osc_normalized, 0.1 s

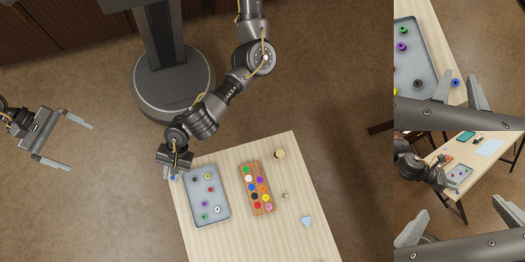R 521 -320 287, 52 62 -58, 77 -63 2, 110. L 648 -121 67, 51 -33 -80, -55 -84 0, 26. Camera 720 -56 977, -22 7 -97, 28 96 0

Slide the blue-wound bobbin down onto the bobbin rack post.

[0.000, 0.000, 0.000, 0.000, 0.000, 0.000, -1.00, 0.001, 0.002, -0.012, 0.000, 0.000, 0.000, 0.52]
